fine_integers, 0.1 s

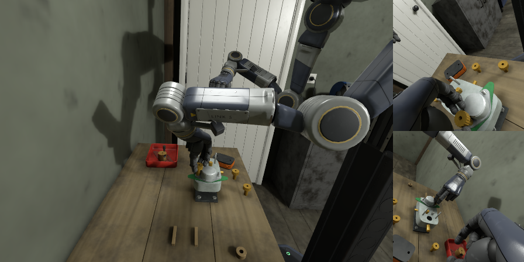R 396 -257 227, 16 27 -95, 48 82 31, 10, tips 15 29 125, 15 65 125, 6 43 74, -10 40 66, -21 39 59. L 490 35 115, 0 0 -100, 56 83 0, 27, tips 16 -26 125, 24 -69 126, 6 -68 125, -10 -42 56, -22 -42 51. Base. Camera 534 518 430, -6 -92 -39, -100 4 6
39586,-25694,22708,7867,29205,4608,1047,1514,2886,12456,1500,6529,12503,630,4335,7379,-968,4044,6621,-2105,3889,5943,48958,3539,11501,-9260,-29992,3,2711,1551,-2630,12484,2383,-6877,12571,601,-6805,12491,-996,-4218,5606,-2195,-4201,5070,0,0,0

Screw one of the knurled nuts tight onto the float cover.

39561,-25691,22726,7864,29203,4602,1011,1524,2794,12459,1485,6494,12495,622,4355,7397,-970,4042,6631,-2100,3818,5861,48978,3599,11540,-6876,-30613,-2,2888,1543,-2477,12487,2381,-6889,12570,601,-6905,12491,-996,-4019,6206,-2095,-4001,5570,-4,-17,2
